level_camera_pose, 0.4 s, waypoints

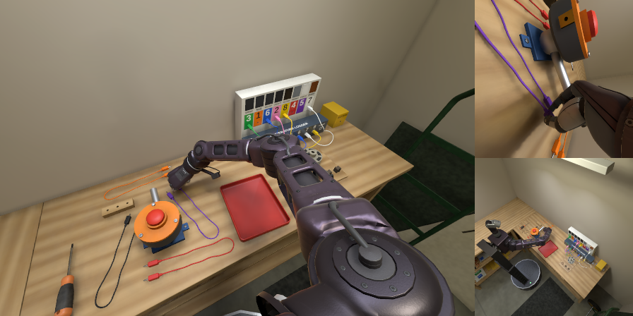R -216 598 427, -32 89 32, -70 0 -72, 1, tips 13 29 104, 14 49 105, 6 37 54, -8 34 49, -18 33 44. Base. Head -37 46. Camera 634, 0 72 69, 100 0 0
R446649357468589532430500428001t500500500i500500500m500500500r500500500l500500500 B500500500 E500500

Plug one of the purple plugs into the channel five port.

R449629352468589532430500428000t502517494i503482492m500501498r499501499l500501499
